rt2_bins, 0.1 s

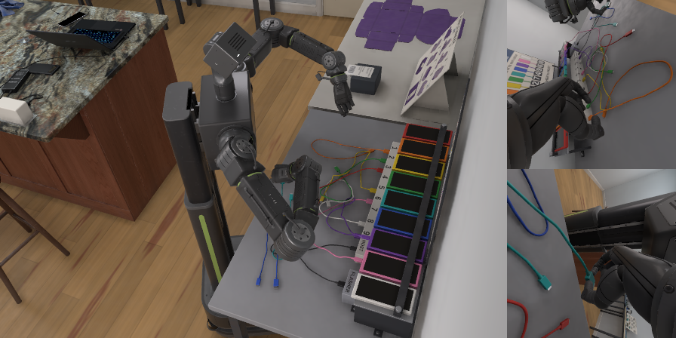R 204 -80 75, 7 55 -83, -99 12 0, 5, tips 15 27 90, 15 51 92, 6 38 52, -9 36 47, -18 36 42. L 473 181 141, 34 -6 -94, 18 98 0, 15, tips 14 -20 91, 14 -59 92, 6 -37 62, -8 -34 56, -17 -33 50. Base. Camera 199 -1282 1370, -5 70 -71, 99 -4 -11

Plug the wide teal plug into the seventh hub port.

0 128 128 128 128 128 128 255 128 128 128 128 128 129 128 128 128 128 128 128 128 128 128 128 128 128 128 128 128 207 128 128 128 128 128 128 128 128 128 128 128 128 128 128 128 128 128 128
